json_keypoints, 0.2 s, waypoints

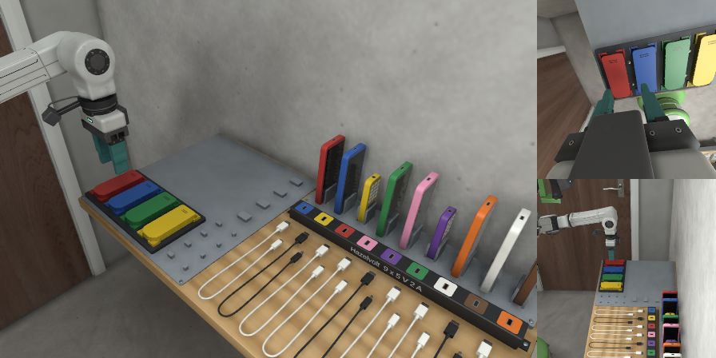R 664 297 89, 0 0 -100, 1 -100 0, 50. Base. Camera 364 -412 544, 61 54 -58, 67 -74 2
{"arm": {"points": [663.9, 296.7, 208.5, 664.1, 332.0, 88.7, 664.4, 262.2, 88.4]}, "base": [0.0, 0.0, 0.000]}

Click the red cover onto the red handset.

{"arm": {"points": [660.9, 287.3, 227.8, 660.9, 340.5, 108.0, 661.3, 235.1, 107.6]}}
